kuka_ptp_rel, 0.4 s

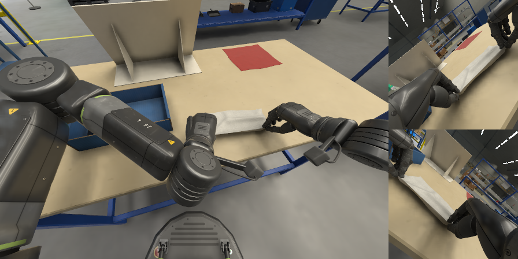R joints 36 84 -19 140 52 -45 42, 472 -246 26, 34 14 -93, 85 37 37, 0, tips 15 37 125, 22 49 125, 4 47 125, -12 47 121, -27 49 109. L joints 112 11 -98 133 34 -105 110, 441 -42 27, 39 -6 -92, -91 14 -40, 0, tips 15 -39 125, 23 -49 125, 4 -48 126, -12 -47 122, -28 -49 109. Torso joints 117. Base. Head 0 39. Camera 213 -2 372, 57 0 -82, 0 -100 0

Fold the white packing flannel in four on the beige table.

R: PTP_REL {A1 17.45, A2 -9.78, A3 -0.65, A4 -3.58, A5 12.46, A6 -18.18, A7 -7.69}
L: PTP_REL {A1 7.22, A2 2.01, A3 7.05, A4 -3.01, A5 12.89, A6 2.96, A7 -3.86}
